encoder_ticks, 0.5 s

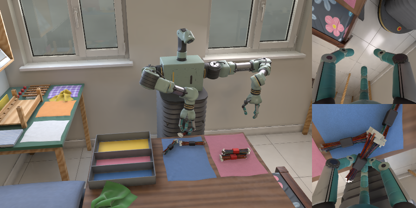R joints 109 10 -116 123 -114 83 46, 368 -36 65, 10 -12 -99, -76 -65 0, 12, tips 0 -26 147, 5 5 147, -6 5 146. L joints 71 96 -72 136 -123 107 -114, 269 431 90, 0 0 -100, -50 -87 0, 55, tips 0 35 147, 31 -18 146, -31 -18 147. Torso joints 241. Base. Camera 1696 -364 973, -88 10 -47, 12 99 -2
3283,2161,732,3453,754,2991,2568,12,0,-26,147,5,5,147,-6,5,146,2860,3142,1226,3590,644,3261,751,55,0,35,147,31,-18,146,-31,-18,147,241,0,0,2048

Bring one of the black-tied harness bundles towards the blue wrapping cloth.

3255,2250,743,3227,845,2992,2489,0,0,-10,141,-10,-5,135,9,-5,136,2860,3142,1225,3589,645,3260,750,55,0,35,147,31,-18,146,-31,-17,147,241,0,0,2048
